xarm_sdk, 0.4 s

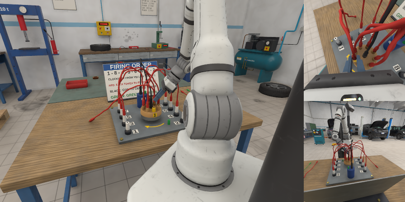R 406 -257 161, 49 39 -78, 61 -79 -1, 13. Base. Camera -31 344 475, 56 -72 -40, -79 -61 0
arm.set_servo_cartesian([406.2, -256.8, 161.3, -179.2, -38.3, 37.2])
arm.set_gripper_position(97)
base.move(0.0, 0.0, 0.0)

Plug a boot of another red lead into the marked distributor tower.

arm.set_servo_cartesian([408.3, -257.5, 151.0, -179.9, -38.9, 37.9])
arm.set_gripper_position(2)
base.move(-0.1, 0.0, 0.0)
